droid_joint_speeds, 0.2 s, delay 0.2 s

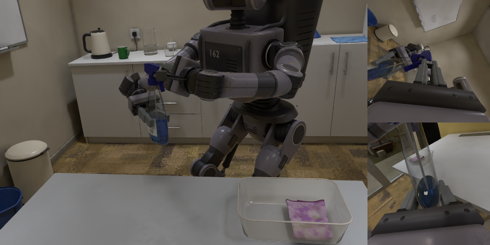R joints 68 -7 -47 46 -81 57 -61, 569 163 139, 5 95 -32, 100 -5 0, 50. L joints 86 40 -68 45 -16 89 -16, 567 223 307, -4 -100 1, -46 3 89, 13. Torso joints 216. Camera 1066 1029 532, -52 -76 -38, -81 59 -7

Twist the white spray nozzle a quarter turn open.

[0.00, 0.00, 0.00, 0.00, 0.00, 0.00, 0.00, 0.53, 0.04, -0.01, -0.12, -0.02, 0.08, -0.01, 0.84, 0.92, 0.000]
